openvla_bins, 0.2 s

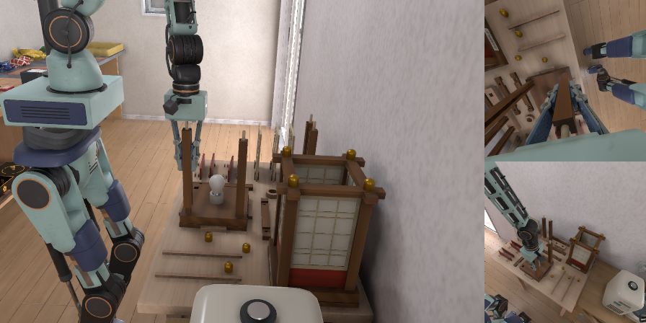R -141 1 986, -4 91 41, -100 -6 2, 21. Base. Camera 601, 4 -91 -41

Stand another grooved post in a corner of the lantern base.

128 132 130 128 128 128 17 128 128 128
